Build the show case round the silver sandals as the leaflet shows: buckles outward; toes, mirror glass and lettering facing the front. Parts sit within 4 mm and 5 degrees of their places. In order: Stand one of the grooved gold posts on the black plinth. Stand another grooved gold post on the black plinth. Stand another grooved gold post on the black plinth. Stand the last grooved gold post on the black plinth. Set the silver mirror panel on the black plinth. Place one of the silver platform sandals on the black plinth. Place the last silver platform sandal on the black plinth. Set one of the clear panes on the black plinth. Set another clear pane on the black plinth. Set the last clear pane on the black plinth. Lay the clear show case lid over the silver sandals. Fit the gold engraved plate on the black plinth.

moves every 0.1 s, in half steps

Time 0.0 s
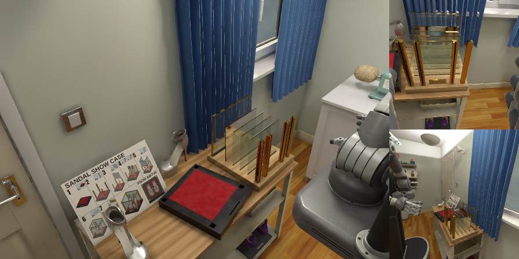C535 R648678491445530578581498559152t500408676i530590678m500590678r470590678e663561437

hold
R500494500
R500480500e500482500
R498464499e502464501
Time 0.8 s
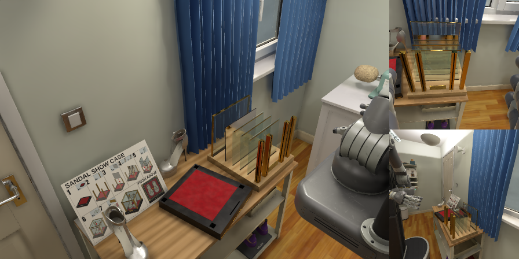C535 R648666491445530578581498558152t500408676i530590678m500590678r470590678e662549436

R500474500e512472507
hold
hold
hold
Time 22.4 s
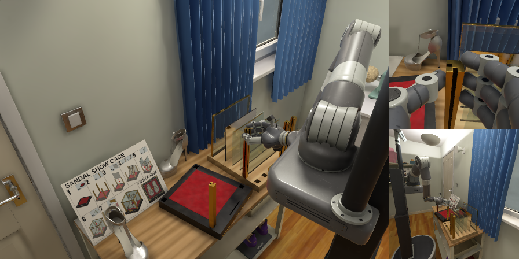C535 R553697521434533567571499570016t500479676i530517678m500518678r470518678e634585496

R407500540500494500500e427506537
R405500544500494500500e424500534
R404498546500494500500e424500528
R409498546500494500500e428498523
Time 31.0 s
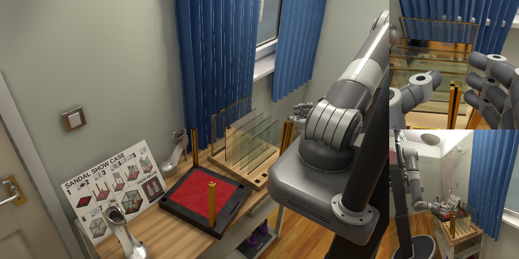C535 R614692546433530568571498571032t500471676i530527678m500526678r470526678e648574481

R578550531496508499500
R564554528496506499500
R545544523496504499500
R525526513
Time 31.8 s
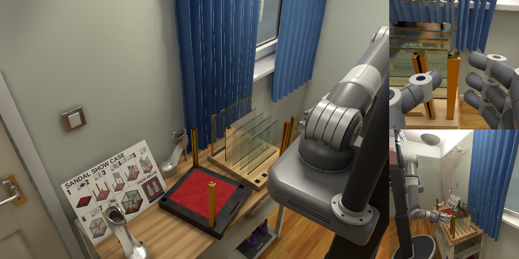C535 R628704552436533570574500568032t500471676i530527678m500526678r470526678e653586483

hold
R497502503
R494506506
R487512512
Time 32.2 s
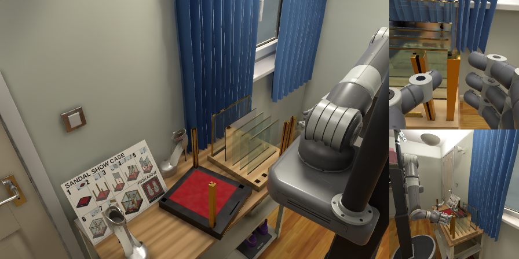C535 R627705553436533570574500568032t500471676i530527678m500526678r470526678e652587484

R479520522
R475522527
R476522525
R477518523
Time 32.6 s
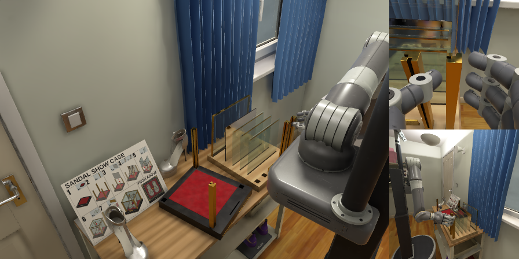C535 R622709558436532569573500568032t500471676i530527678m500526678r470526678e650592488

R477518522
R481514518
R490508511
R496504505t500505500i500494500m500495500r500496500
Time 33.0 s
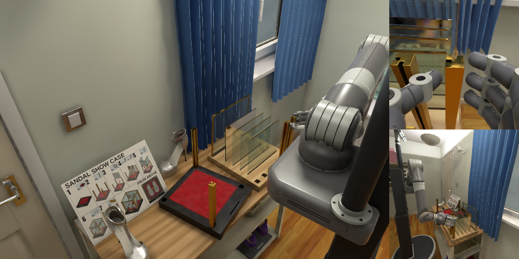C535 R618712562436532569573500568032t500471676i530526678m500526678r470526678e648595490

R497502501
Ri500494500m500495500r500496500
Rt500504501i500494500m500495500r500496501
Rt500504501i500494500m500495500r500496501
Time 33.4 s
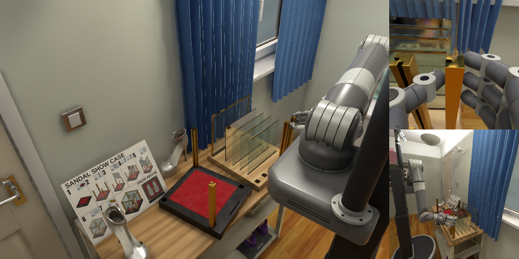C535 R618713562436533570573500568020t500476676i530519679m500520678r470521678e648595491

Rt500505500i500494500m500495500r500495500
Rt500500499i500500499m500499499r500494499
Rt500503499i500497499m500498499r500498499
Rt500512496i500493498m500495498r500496499
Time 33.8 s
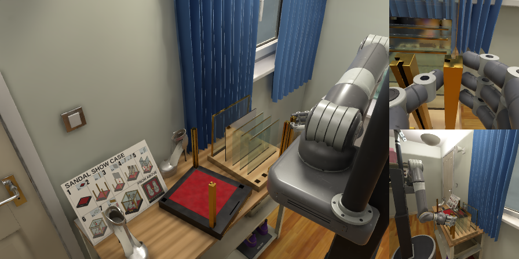C535 R618713562436533570574500568019t500476677i530518679m500519678r470518678e648595490

Rt500520492i500489496m500491497r500493497
Rt500525489i500487495m500488496r500489496
hold
Rt500523490i500487495m500488496r500488496
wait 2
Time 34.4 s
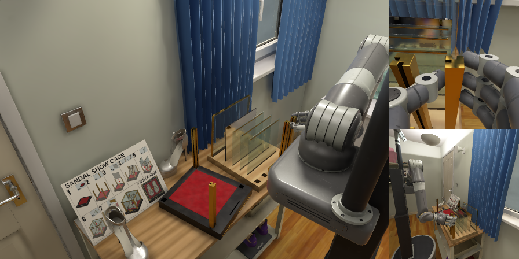C535 R618713562436533570574500568016t500479676i530517678m500518678r470518678e648595490

R500492500
R500480500
R501454498
R503430492
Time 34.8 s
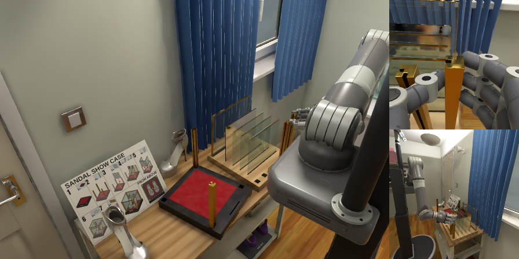C535 R618706562436533570574500568016t500479676i530517678m500518678r470518678e647590490

R513416481
R522418468500498500500
R531428450502496501500
R531440433501494503500
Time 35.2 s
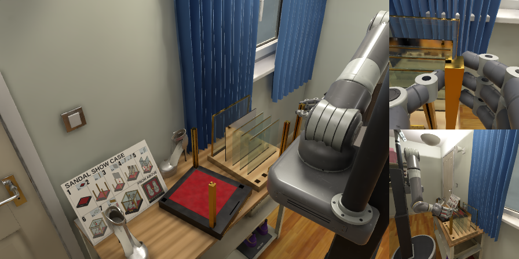C535 R623689553436533569573499568016t500479676i530517678m500518678r470518678e646574482

R512458421501492503500
R484474420502492501500
R456492427502492501500
R434510436502492501500
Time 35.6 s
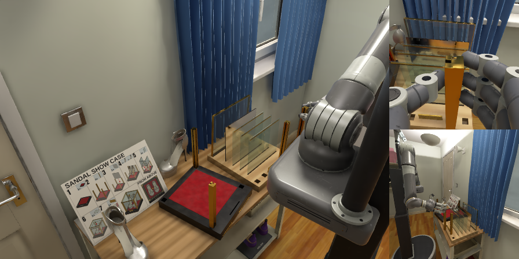C535 R618685536432532566570498572016t500479676i530517678m500518678r470518678e648566474

R418522449499492502500
R411528457499494502500
R407530462500494500500
R406528466500494500500
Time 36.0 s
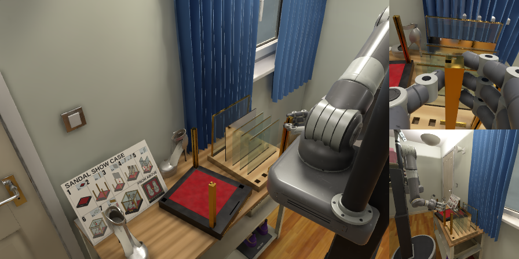C535 R598691527430532563567499575016t500479676i530517678m500518678r470518678e648570477

R405526468
R407524468500496500500
R405520468500494500500e495538526
R406518466500494500500
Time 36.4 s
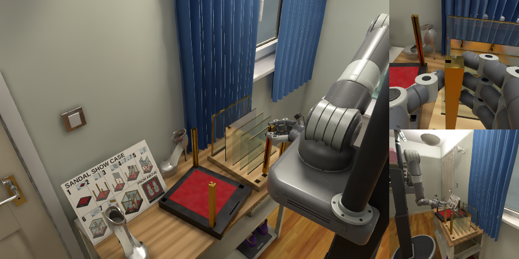C535 R577696520427532561564499577016t500479676i530517678m500518678r470518678e647577483

R407512464500496500500
R406506461500496500500
R409498458500494500500
R418494457
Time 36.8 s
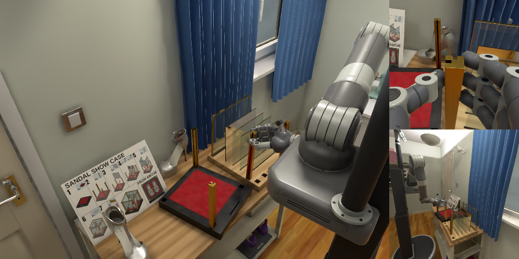C535 R556698511425531559561498579016t500479676i530517678m500518678r470518678e643585491

R438500467500496500500e491534518
R460506477e498534512
R481512487
R493516495
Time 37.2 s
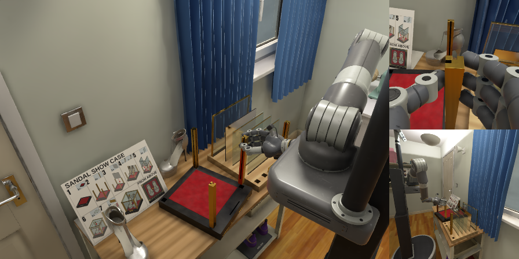C535 R548700507425531558561498580016t500479676i530517678m500518678r470518678e642592494

R500514500
R502508501
hold
hold
hold
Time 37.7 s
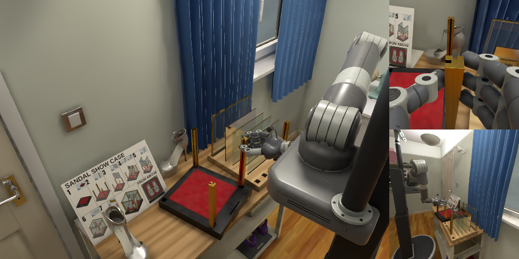C535 R548701507425531558560498580016t500479676i530517678m500518678r470518678e642595495

Rt500522491r500488495
hold
R499500502498498499500
R499500502496498499500
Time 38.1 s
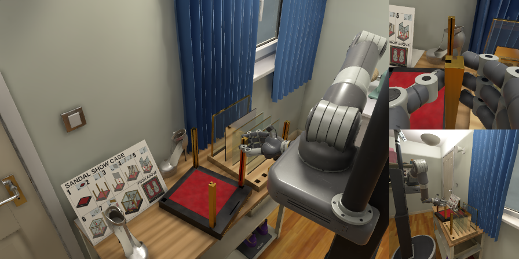C535 R548702507424532557560499580016t500479676i530517678m500518678r470518678e641594495

R499500502496498499500
R500500500
hold
hold
R501500498
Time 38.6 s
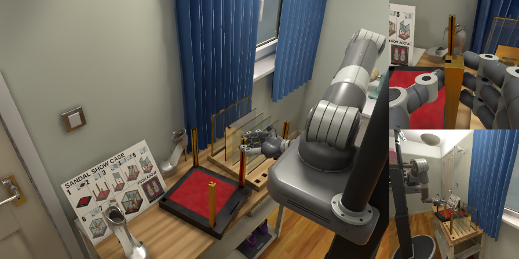C535 R548702507424533556559500581016t500479676i530517678m500518678r470518678e640592495

R501502496
R501508496
R501510498
R500510500
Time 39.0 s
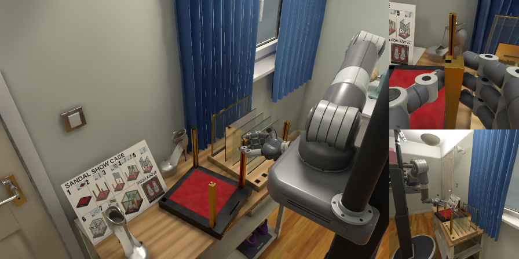C535 R548703507424533556559500581016t500479676i530517678m500518678r470518678e641594496

R500512500
R501508498
R501504498
hold
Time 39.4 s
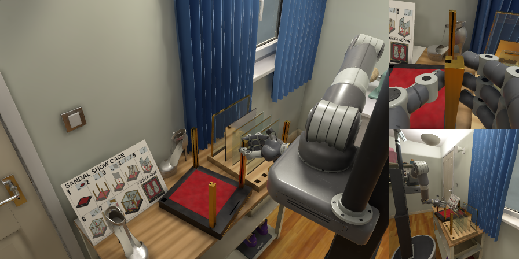C535 R548706507424533556559500581016t500479676i530517678m500518678r470518678e641597496

hold
hold
R500500500
R500506500
R500514500
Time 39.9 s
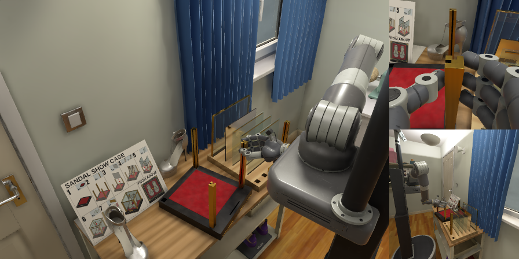C535 R548707507424533556559500581016t500479676i530517678m500518678r470518678e641598496

R500520500
R500522500
R501520498
R500514500
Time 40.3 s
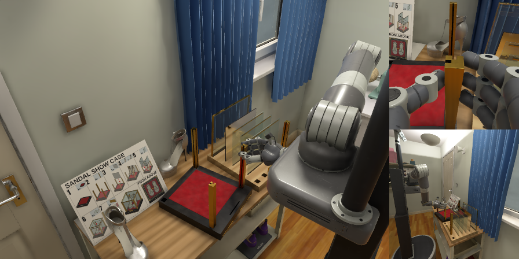C535 R548712507424533556559500581016t500479676i530517678m500518678r470518678e641603497

R500506500
hold
hold
R500500500t500516494i500490497m500491497r500491497
Rt500506498i500496499m500497499r500497499
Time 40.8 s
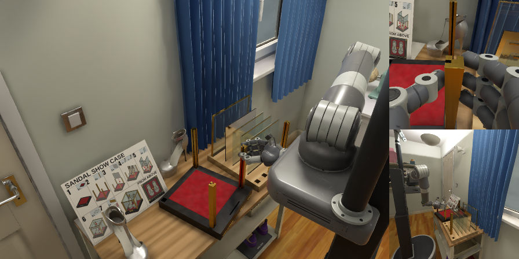C535 R548712507424533556559500581017t500478676i530517679m500518678r470518678e641604498

Rt500499500i500501500m500501500r500501500
Rt500498500i500502500m500502500r500502500
Rt500497500i500503500m500503500r500503500
Rt500496500i500504500m500504500r500504500
Rt500493500i500508500m500507500r500507500
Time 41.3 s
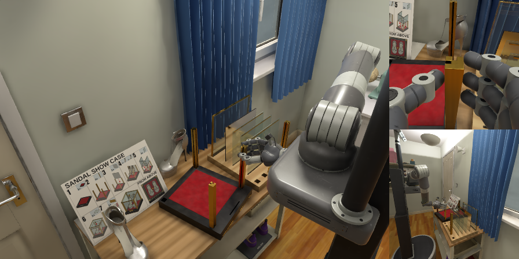C535 R548712507424533556559500581025t500474676i530522679m500522678r470522678e641604498

Rt500496500
hold
hold
hold
hold
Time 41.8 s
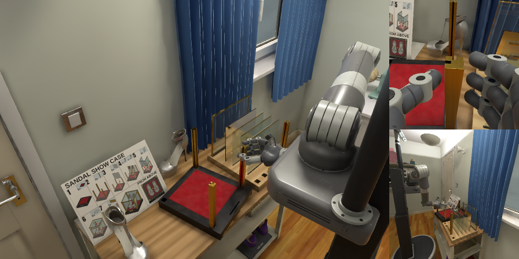C535 R548712507424533556559500581033t500471676i530528679m500527678r470527678e641604498

R506496496i500500499
R512490491t500501500i500499499m500499500r500499500
R528480481e525478479
R546476474e535472468
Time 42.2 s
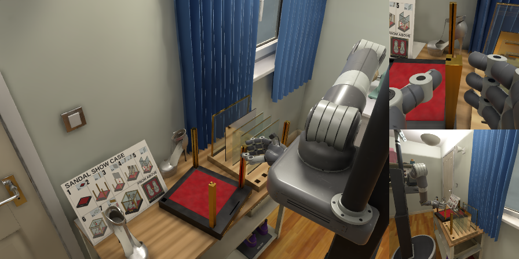C535 R553709504424534556559500581032t500471676i530527678m500526678r470526678e644601495

R561488478500502500500e541478464
R571508487500504500500
R581522506501506503500
R587524523501508503500
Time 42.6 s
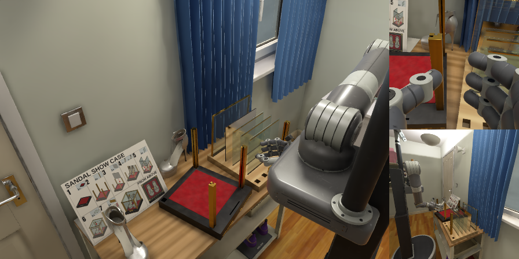C535 R569711503426533559563500578032t500471676i530527678m500526678r470526678e653599488

R591510537500508500500
R591492548500508500500
R585476554502508501500
R581468559502508501500
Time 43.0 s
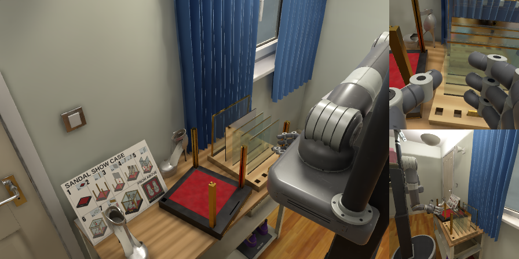C535 R589708514430532563567500574032t500471676i530527678m500526678r470526678e655591483

R579464565500508500500
R575466568500508500500
R571474573500506500500
R569482574500508500500
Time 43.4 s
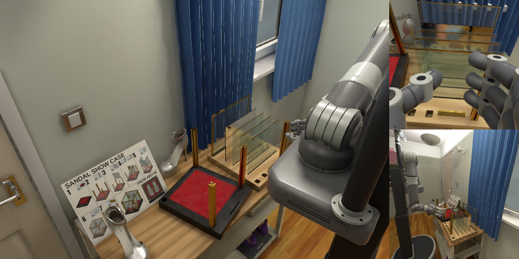C535 R606702530433533567570500571032t500471676i530527678m500526678r470526678e651581482

R562498569500508500500
R552510562500506500500
R534512542
R518510521503504499500
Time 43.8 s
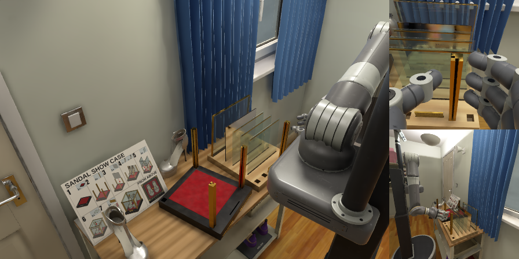C535 R616703541435532569573500569032t500471676i530527678m500526678r470526678e650583484

R504506506
hold
hold
hold
R496504505
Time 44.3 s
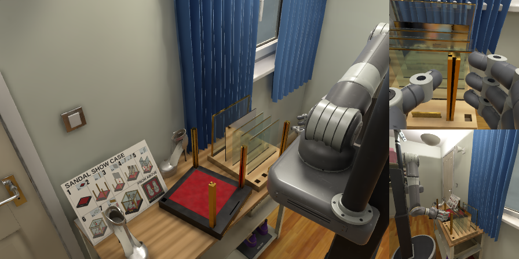C535 R617704542436532570573500568032t500471676i530527678m500526678r470526678e650584484

R492510510
R483518517
R477522523
R474522525
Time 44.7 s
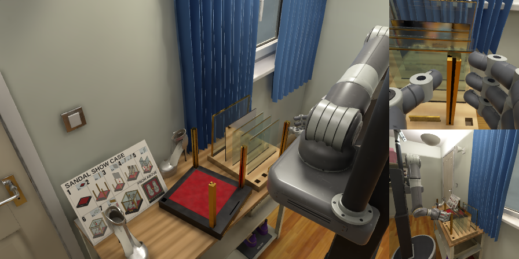C535 R613707545436532570573500568032t500471676i530527678m500526678r470526678e649587487

R477520523
R477518523
R479516522
R486512516
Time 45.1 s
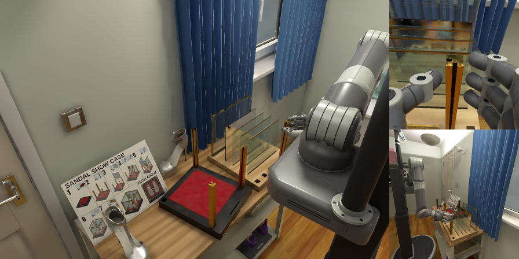C535 R608711551436532570573500568032t500471676i530527678m500526678r470526678e646592491

R492506505t500505500i500496500m500495500r500495500
R497502501t500506500i500495500
Rt500506500m500495500r500494500
R499500502t500506500i500495500m500495500r500494500
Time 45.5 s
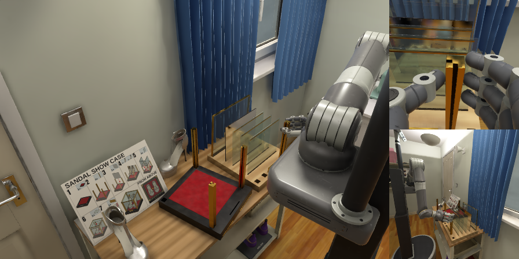C535 R607713552436532570573500568022t500476676i530523678m500522678r470521678e646592492

Rt500506500i500495500m500495500r500494500
Rt500501500i500495500m500498500r500499500
Rt500503499i500499500r500498499
Rt500511496i500497499m500495498r500494498
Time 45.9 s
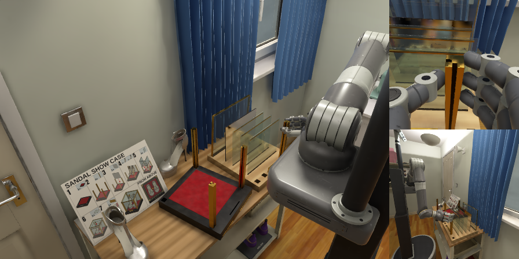C535 R607712552436532570573499568018t500478677i530520678m500519678r470519679e645592492

Rt500520492i500493497m500491496r500490496
Rt500524489i500489496m500488495r500487495
hold
Ri500489496m500487496
Rr500487495
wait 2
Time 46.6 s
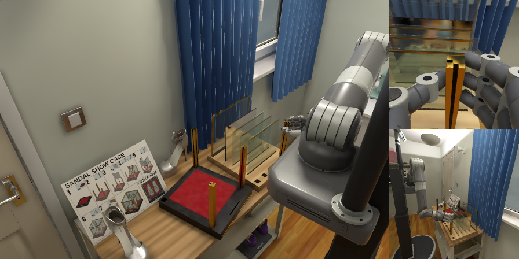C535 R607713552436532570573499568016t500480676i530519678m500519678r470519678e645592492

R501492498
R499478497
R499450497
R496426494500498500500
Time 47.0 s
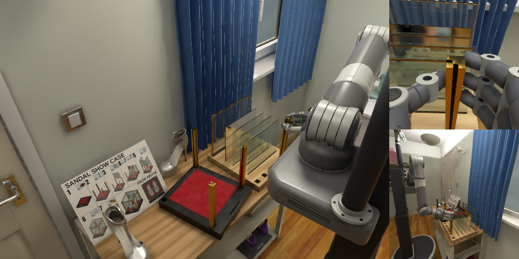C535 R607705552436532570574499568016t500480676i530519678m500519678r470519678e644587491

R483416481500494500500
R469420468499488502500
R453430453499482502500e482434472
R441440445500476500500e484442473
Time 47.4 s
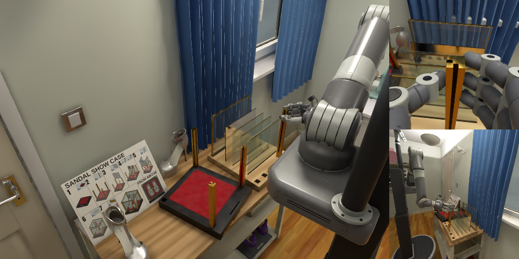C535 R599688543429533563566500575016t500480676i530519678m500519678r470519678e640570485

R434444442500474500500e478450477
R429448444501472503500
R423452449501470503500
R420456452500468500500
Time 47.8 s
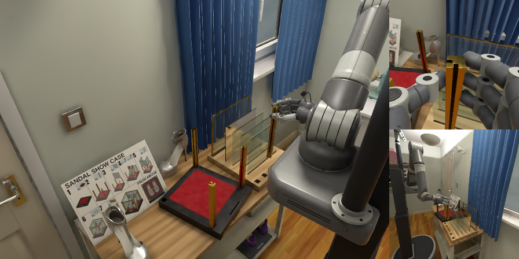C535 R582677531418533547550499587016t500480676i530519678m500519678r470519678e633559481

R414462456500466500500
R408468460499464502500
R405474468499464502500
R403482473501464503500
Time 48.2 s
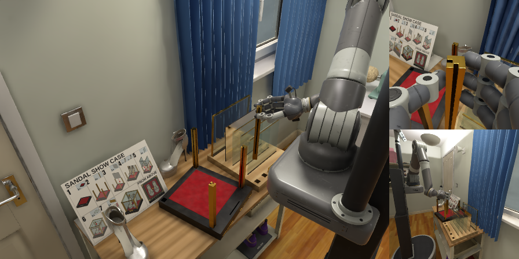C535 R562671522409533524525500597016t500480676i530519678m500519678r470519678e623552481

R399490478502462501500
R398498482500462500500
R396504488500464500500
R395510490500464500500
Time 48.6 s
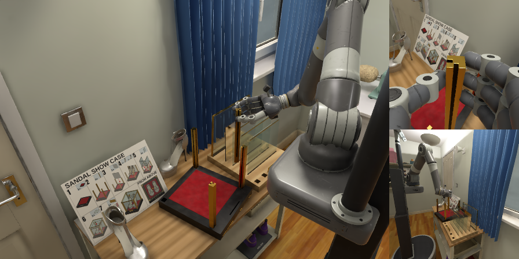C535 R541671518405533500500499600016t500480676i530519678m500519678r470519678e612554488

R397516490500464500500
R397520490500466500500
R398524488500468500500
R398526488502468501500
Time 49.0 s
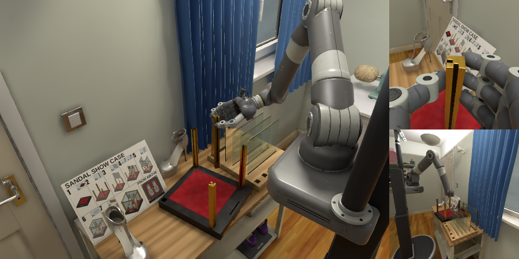C535 R515676515410532471469500595016t500480676i530519678m500519678r470519678e598563497

R400528487502470501500
R400530483500470500500
R401530479501472498500
R403530475503472499500
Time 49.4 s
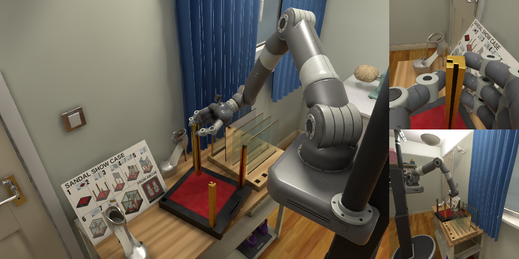C535 R493683510419532451448500585016t500480676i530519678m500519678r470519678e582574504

R404530471502472501500
R403530467500474500500
R405530463500476500500
R407528458502476501500
